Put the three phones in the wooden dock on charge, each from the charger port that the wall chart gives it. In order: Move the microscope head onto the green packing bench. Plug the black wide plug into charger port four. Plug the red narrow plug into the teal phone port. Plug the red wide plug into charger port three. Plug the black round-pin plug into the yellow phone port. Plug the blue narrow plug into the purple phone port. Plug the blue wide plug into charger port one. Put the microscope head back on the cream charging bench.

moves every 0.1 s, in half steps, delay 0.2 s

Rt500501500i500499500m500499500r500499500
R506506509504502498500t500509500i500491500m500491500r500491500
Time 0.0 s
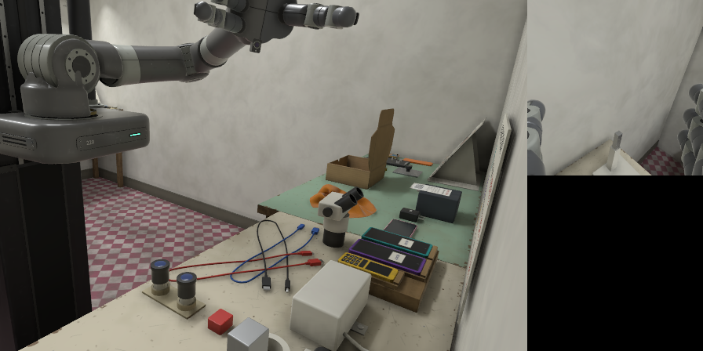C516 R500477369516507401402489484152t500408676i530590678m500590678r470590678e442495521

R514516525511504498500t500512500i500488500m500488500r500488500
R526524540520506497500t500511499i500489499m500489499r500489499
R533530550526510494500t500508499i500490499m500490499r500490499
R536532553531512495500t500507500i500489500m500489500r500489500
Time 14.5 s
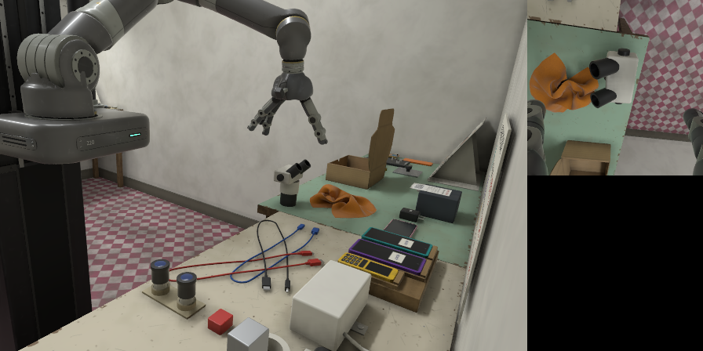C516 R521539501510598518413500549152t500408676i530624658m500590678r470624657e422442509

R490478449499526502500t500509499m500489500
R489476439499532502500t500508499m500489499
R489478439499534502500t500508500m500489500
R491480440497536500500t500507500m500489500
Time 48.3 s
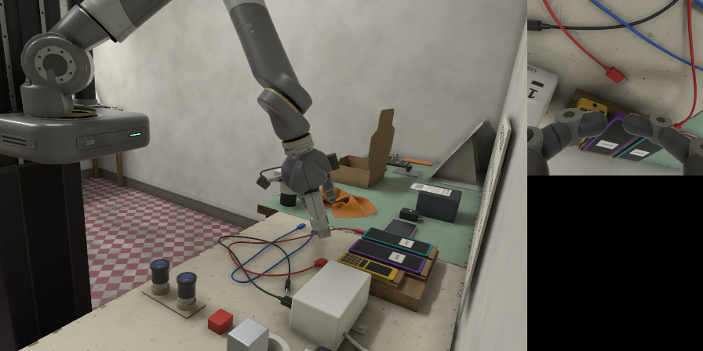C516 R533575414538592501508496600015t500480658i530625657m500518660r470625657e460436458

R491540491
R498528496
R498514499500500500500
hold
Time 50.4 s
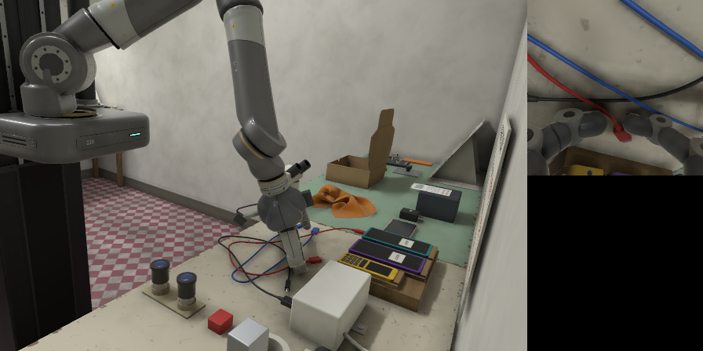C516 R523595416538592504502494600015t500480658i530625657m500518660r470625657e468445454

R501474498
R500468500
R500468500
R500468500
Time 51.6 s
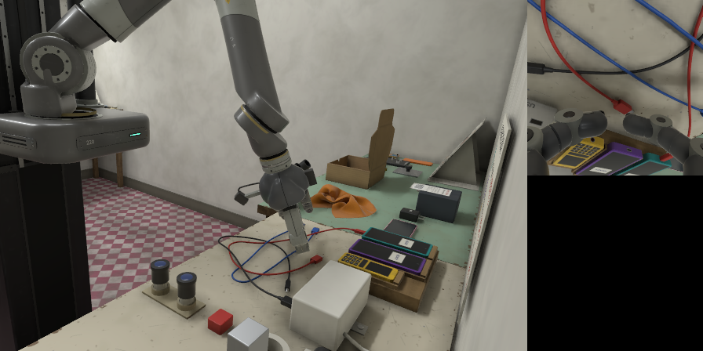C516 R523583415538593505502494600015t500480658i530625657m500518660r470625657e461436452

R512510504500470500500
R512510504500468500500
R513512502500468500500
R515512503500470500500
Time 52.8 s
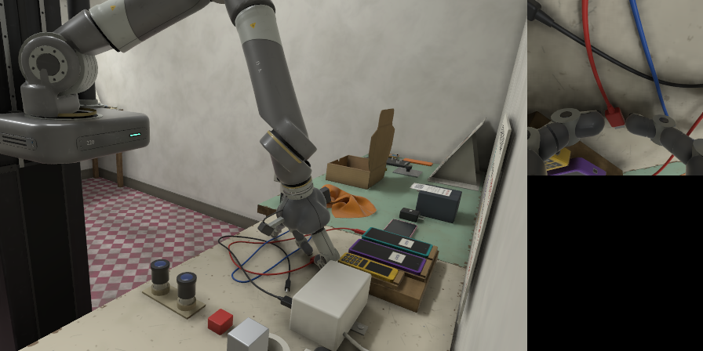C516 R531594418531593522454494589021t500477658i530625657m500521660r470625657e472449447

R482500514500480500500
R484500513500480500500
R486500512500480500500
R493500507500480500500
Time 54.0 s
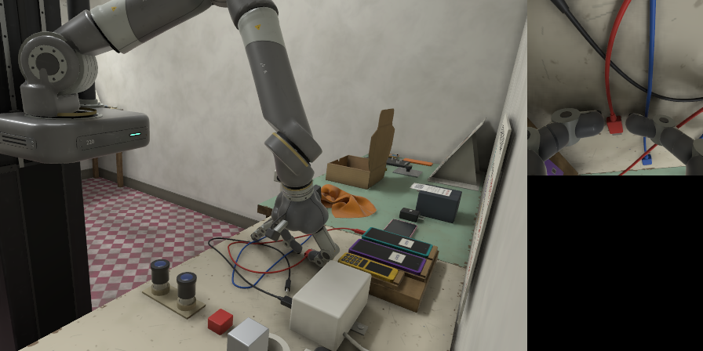C516 R527594422521593531427494568021t500477658i530625656m500521660r470625657e473451446

hold
Rm500495500
Rt500504500m500495500
Rt500503500m500495500
Rt500501498i500499501m500495497r500499501
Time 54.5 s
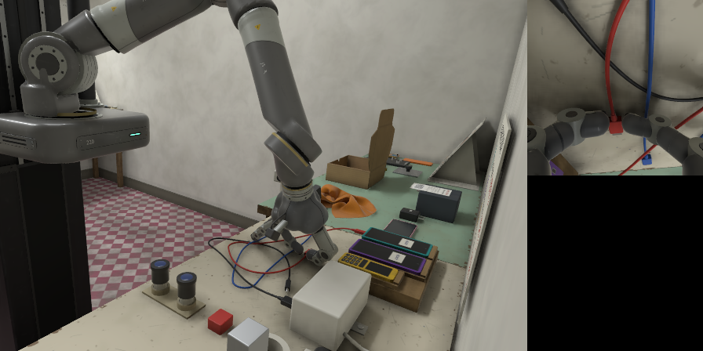C516 R527594422521593531427494568011t500482658i530625656m500517660r470625657e473451446

Rt500508494i500494505m500484491r500496503
Rt500515490i500493506m500475484r500492506
Rt500517489i500493506m500473482r500493506
Ri500492506r500492506
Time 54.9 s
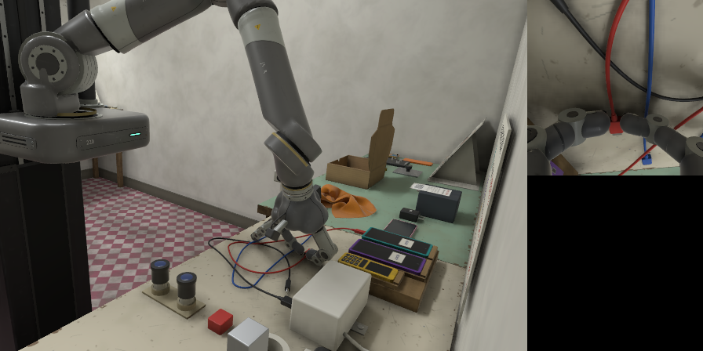C516 R527594422521593531427494568009t500482659i530625657m500515661r470624658e473451446

Rt500518488i500492506r500492506
Ri500492506r500492506
Ri500492506r500492505
Rr500492505
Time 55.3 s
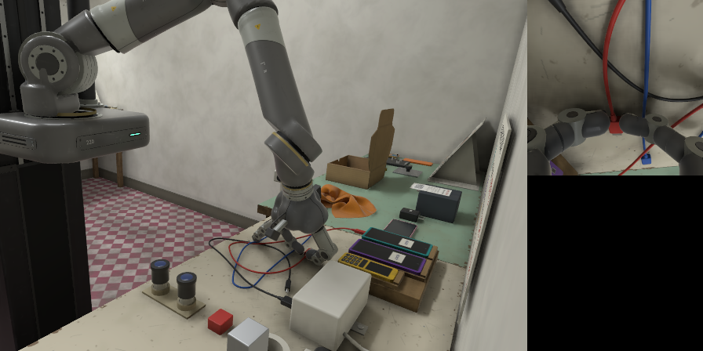C516 R527594422521593531427494568009t500482659i530621660m500514660r470614666e473451446

Rr500492505
Ri500506495r500514490
Rr500514490
Ri500506495r500514490
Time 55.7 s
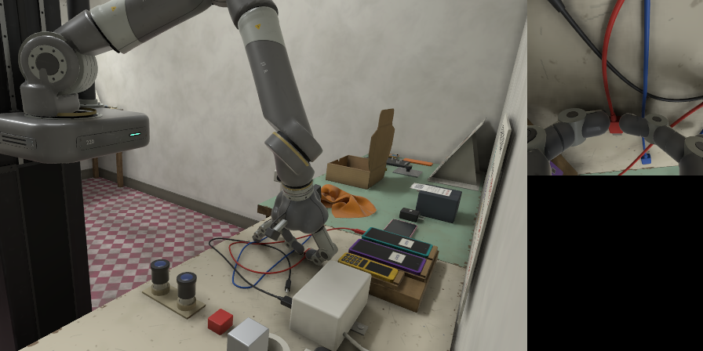C516 R527594422521593531427494568009t500482659i530620661m500514660r470605672e473451446

Rr500512490
hold
hold
hold
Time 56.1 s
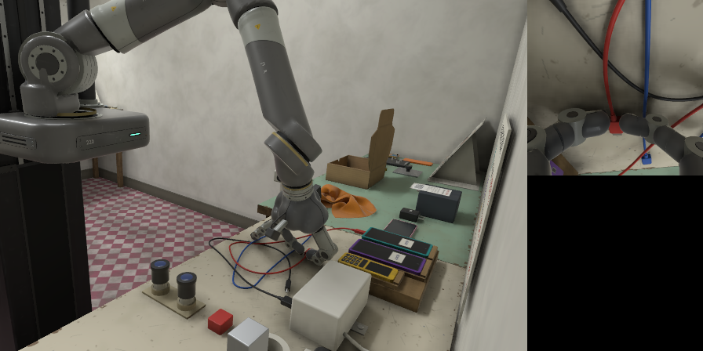C516 R527594422521593531427494568009t500482659i530626655m500514660r470621660e473451446

hold
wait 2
Rt500496499i500498502m500505500r500498501
Rt500496498m500506499
Rt500495498m500507499r500499501
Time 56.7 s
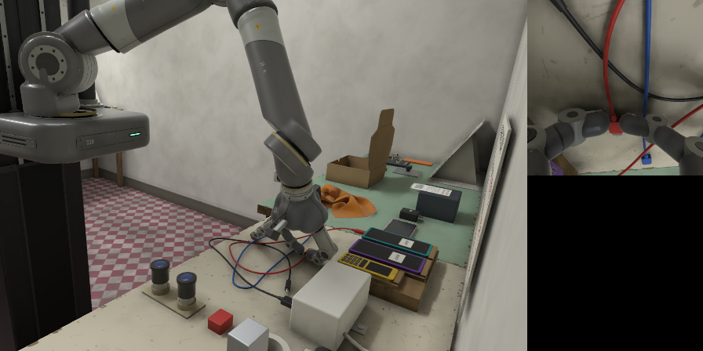C516 R527594422522593531427495568009t500482659i530626655m500514660r470626655e473451446

Rt500497499m500504500
Rt500499500m500500501
hold
Rt500501501
Ri500498501
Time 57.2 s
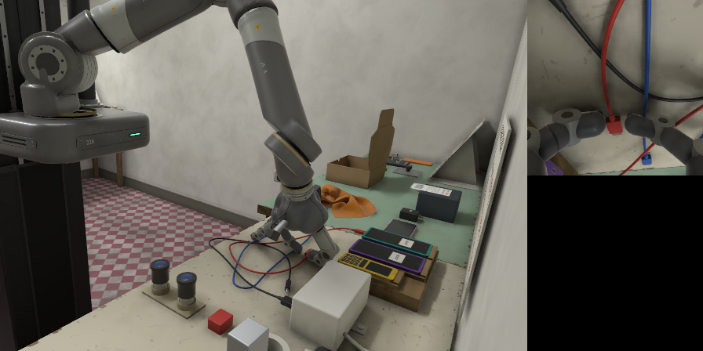C516 R527594422521593531427494568018t500478657i530625656m500520660r470625656e473451446

R500500503500496500500t500501500
R505500506499488502500
R507500510498484503500
R509500511497482505500
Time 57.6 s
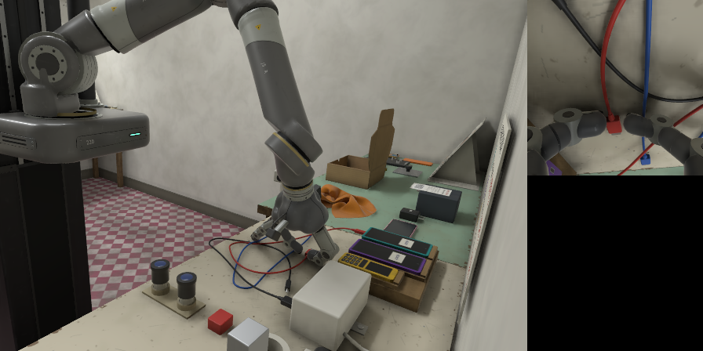C516 R527594422520593531425494566016t500479658i530624657m500519660r470625657e473451446

R506500509498486503500
R503500502499494502500i500501500
hold
hold
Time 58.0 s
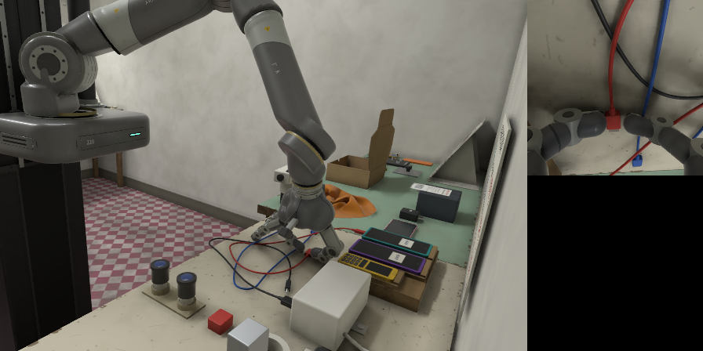C516 R528594424514594531419493558016t500479658i530624657m500519660r470625657e474453448

hold
Rt500505500m500495500
hold
Rm500495500
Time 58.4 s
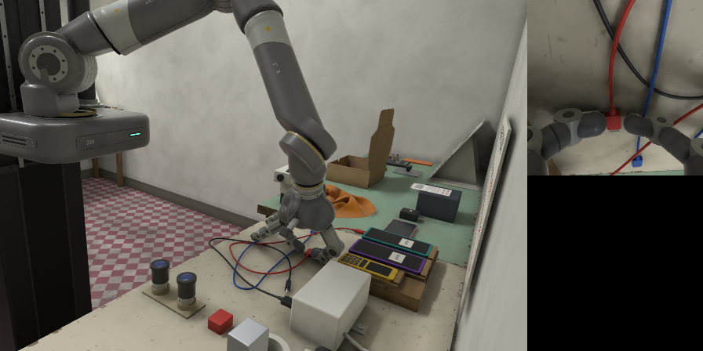C516 R529594424514594531418493557016t500479658i530625657m500519660r470625657e475453448

Rt500499500m500499500
Rt500505497i500498502m500489494r500497503
Rt500511493i500495505m500480488r500493506
Rt500516490i500491508m500474483r500493506
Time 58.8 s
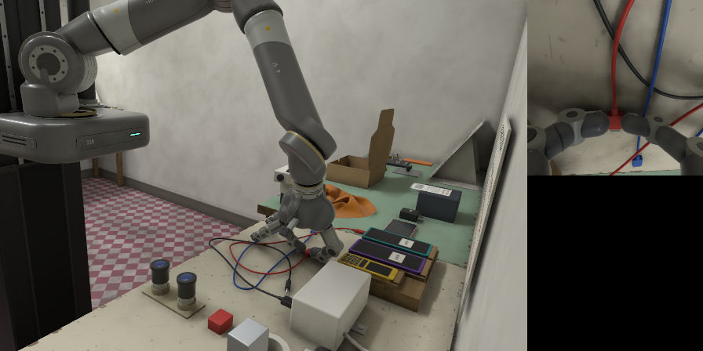C516 R529594424514594531418493557010t500482658i530625657m500516661r470625657e474453448

Ri500491507r500492506
Rt500517490m500474483r500492506
R500502500i500492506m500474483r500492506
Ri500492506r500492505
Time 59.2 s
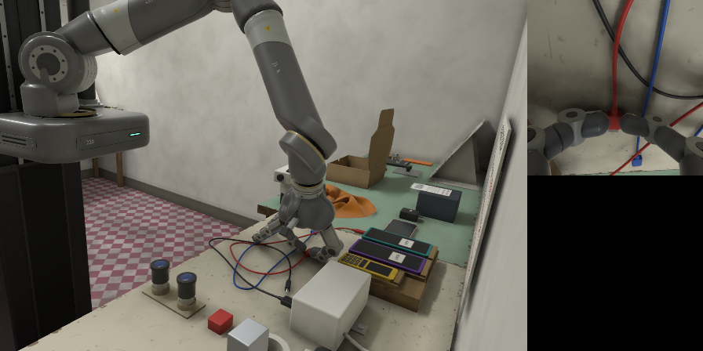C516 R528594424514594531419493557009t500482659i530620661m500514660r470616664e474453448

Rr500492505
Rt500518489i500492506m500473483r500492505
Rr500492505
hold
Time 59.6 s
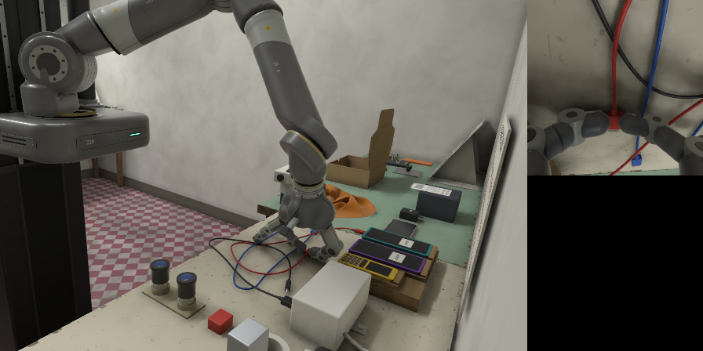C516 R528594424513594532419492558009t500482659i530618663m500514660r470607670e474453448

Ri500508492m500473482r500513491
Rr500515490
Ri500508493r500515490
Ri500503498r500514489
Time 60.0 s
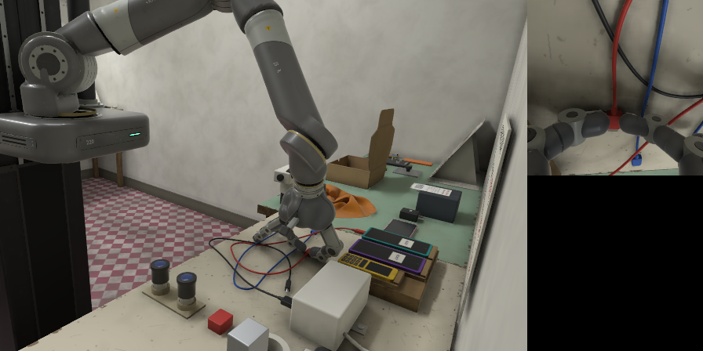C516 R528594424513594532419492557009t500482659i530620661m500514661r470607670e474453448

Ri500501500r500511490
Rr500508493
hold
hold
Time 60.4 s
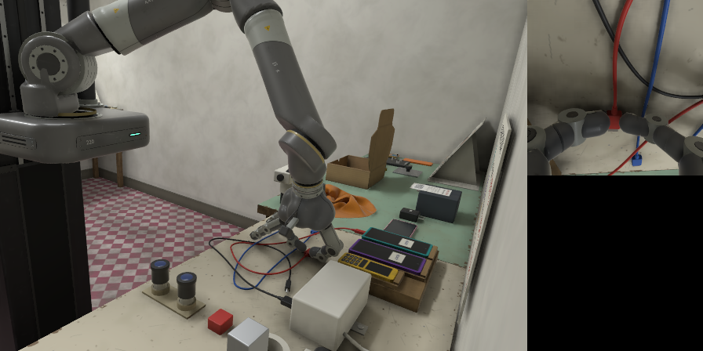C516 R528594424514594531418493557009t500482659i530626656m500514661r470623658e474453448

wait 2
R500482500
R500460500
R498444499500510500500
R497440498500524500500
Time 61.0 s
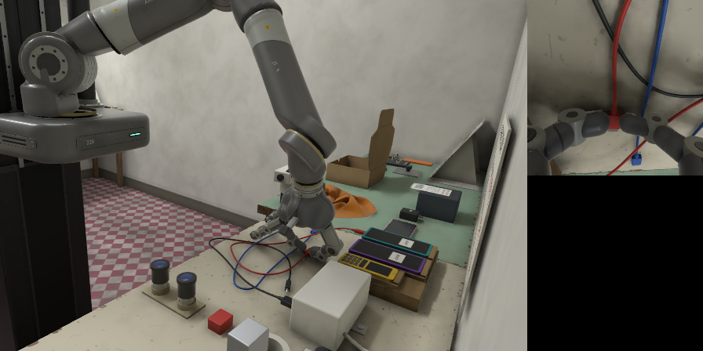C516 R528592424514594531418493557009t500482659i530626656m500514661r470626655e474452448

R495446494498530499500
R489456485498534499500
R485468480498536499500
R482478473498536499500
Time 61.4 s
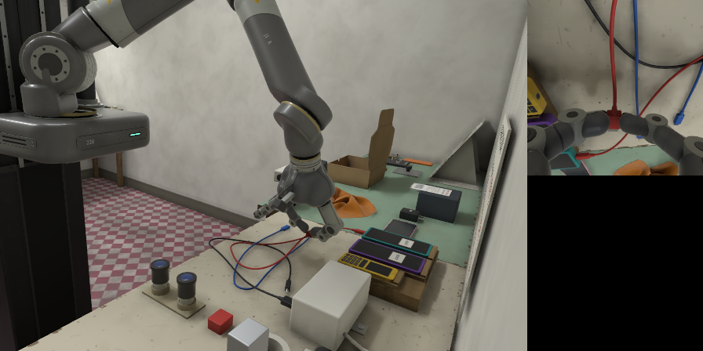C516 R528580423519594528428494569009t500482659i530626656m500514661r470626655e467442450

R481488472498536499500
R480494469498536499500
R480498469497534500500e487490508
R479500471497534500500e489492512
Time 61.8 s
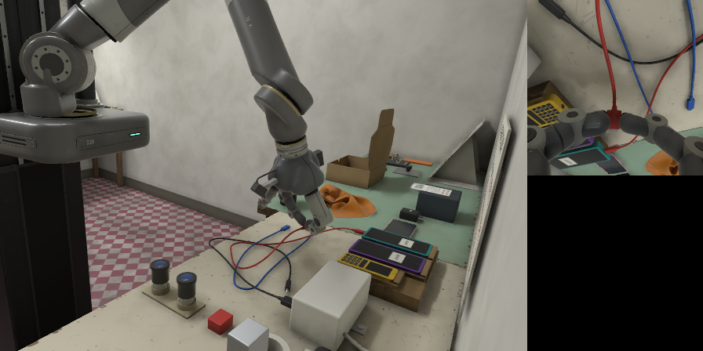C516 R524575418527594521450496587009t500482659i530626656m500514661r470626655e461435451

R481500472497536500500e489492509
R481500472497536500500e490492507
R482500470496536499500e491494509
R482500470496536499500e493494510
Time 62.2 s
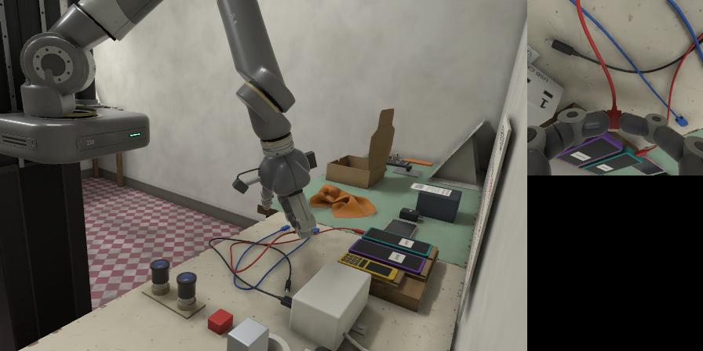C516 R520574411532594511476497597009t500482659i530626656m500514661r470626655e458433453

R481500472497536500500e493496510
R482500470497536500500e493498510
R480500469497536500500e496498509
R480498469497534500500e497500510
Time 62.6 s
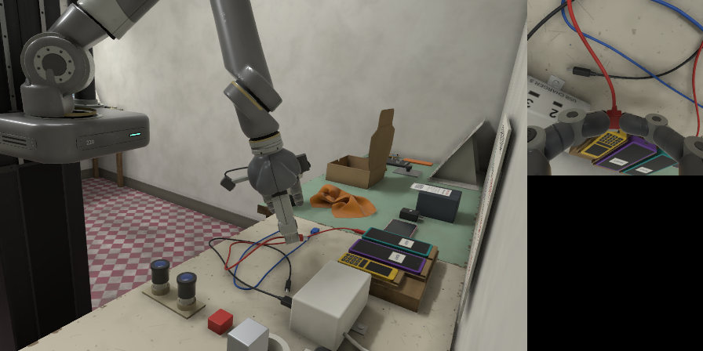C516 R516574404534594499504499600008t500482659i530626656m500514661r470626655e456432454

R479500468497536500500
R479500463497536500500
R477502459496536502500
R477508459498534503500
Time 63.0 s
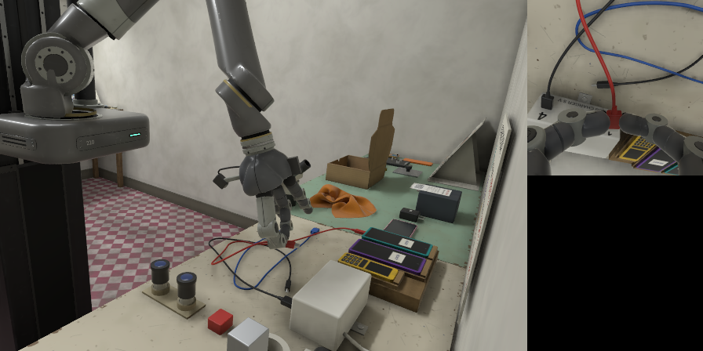C516 R511574396532594489532501595008t500482659i530626656m500514661r470626655e456432456

R485530465499524502500
R495550469499512502500
R506554477
R514544488
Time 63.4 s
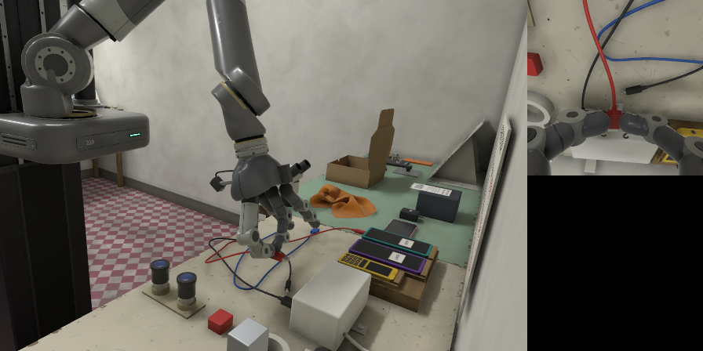C516 R506577388527594480554502584008t500482659i530626656m500514661r470626655e459435456

R517526490
R518510488
hold
hold
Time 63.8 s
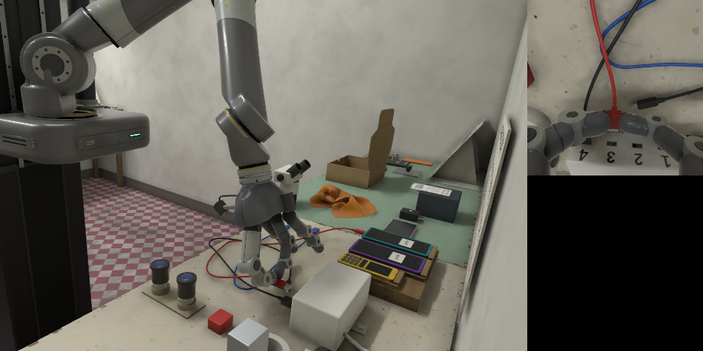C516 R509587384526594479555503583008t500482659i530626656m500514661r470626655e467443453

R500498500500500497500
Re501502506
hold
hold
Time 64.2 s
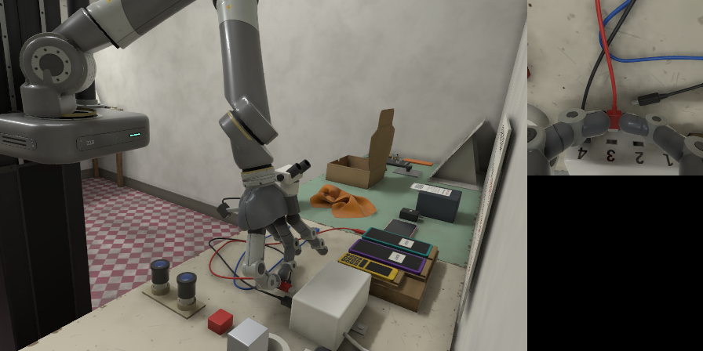C516 R510587383526594479555503583008t500482659i530626656m500514661r470626655e467443452

R506500495500502500500
R514500490501504498500
R517500490
R516500492
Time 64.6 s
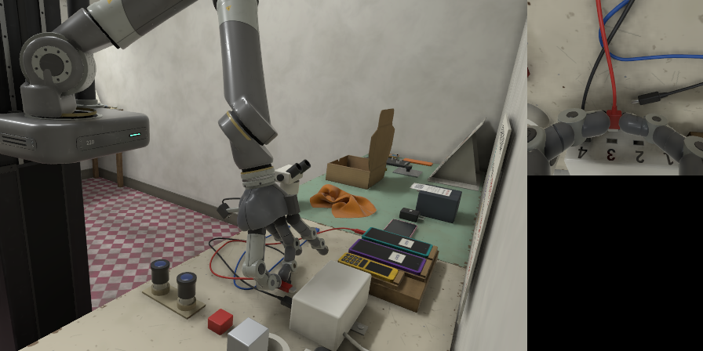C516 R511587382527594479556503583008t500482659i530626656m500514661r470626655e468444452

R513500492
R510498493
R509498494
R506500495
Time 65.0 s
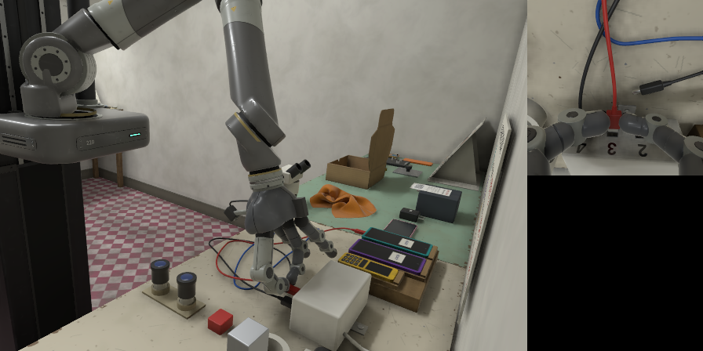C516 R514587380527594479557502582008t500482659i530626656m500514661r470626655e469445451

R506500495
R508500496
R508500496
R509498494
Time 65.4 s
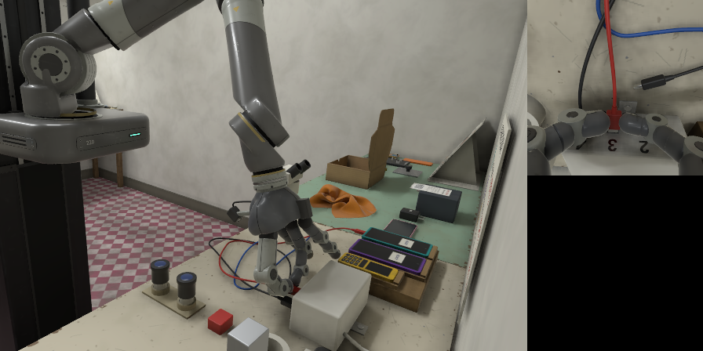C516 R515587379527594479556502583008t500482659i530626656m500514661r470626655e469446450

R512498494
R512500494
hold
hold
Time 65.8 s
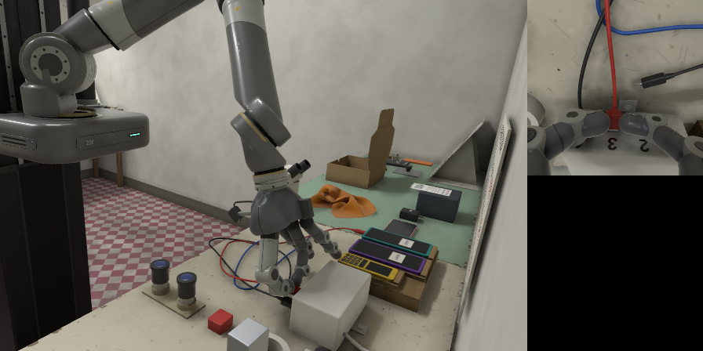C516 R516587379527594480557502582008t500482659i530626656m500514661r470626655e469446450

R508498496503498507500
R504496498507498515500
R500498500504500512500
hold
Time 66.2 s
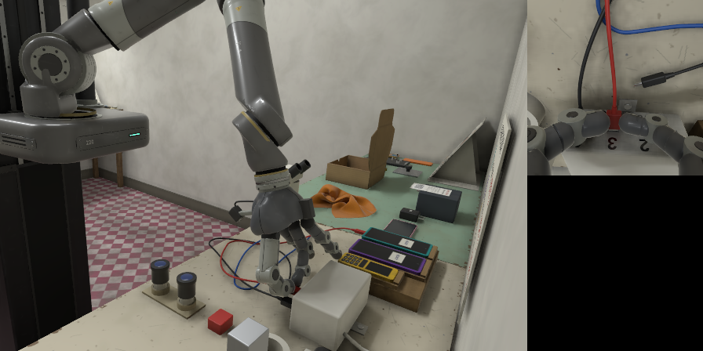C516 R516587379525595481556502583008t500482659i530626656m500514661r470626655e470447450

R501500498
R504502498
R506500495
R509500494
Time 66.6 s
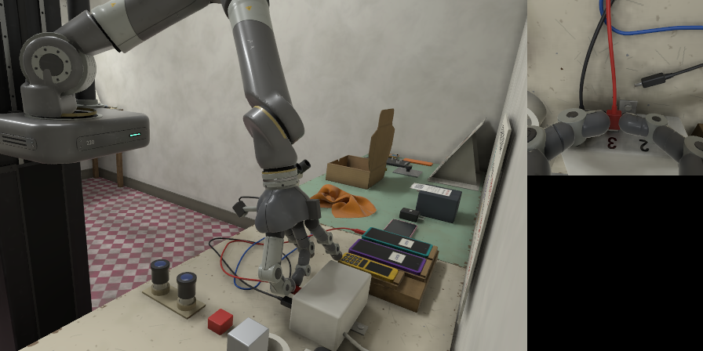C516 R516586379519596482556504583008t500482659i530626656m500514661r470626655e471448452

hold
R509500494
hold
hold
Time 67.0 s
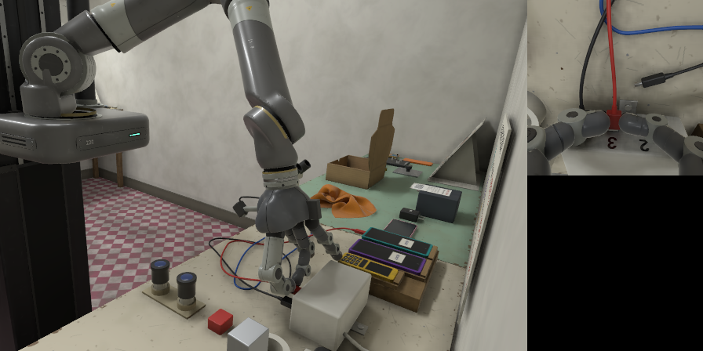C516 R516586379519597482556504583009t500482659i530626656m500514661r470626655e471449452

R510502493
R512502494500500497500
R512502494
R510500493500498497500
hold
R509500494
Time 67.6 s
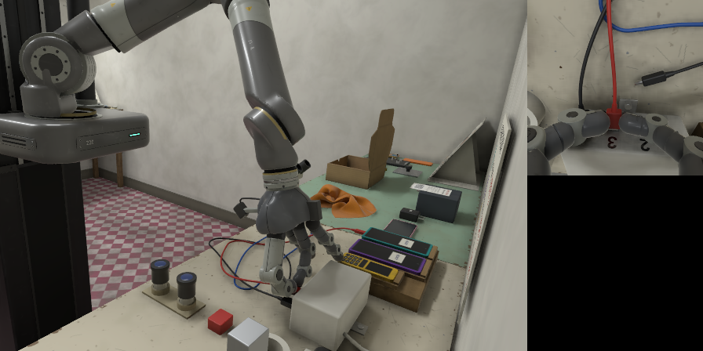C516 R516587379520596482556504583008t500482659i530626656m500514661r470626655e471449451

R509500494
R509500494500500497500
hold
hold
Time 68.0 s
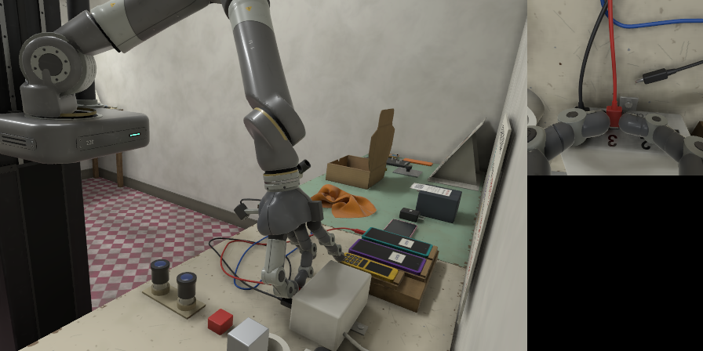C516 R517587378521596482555503583008t500482659i530626656m500514661r470626655e471449451

hold
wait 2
R503500500t500514492i500501499m500479487
Rt500505497i500500499m500492496
R500500500t500499500i500499500m500501500
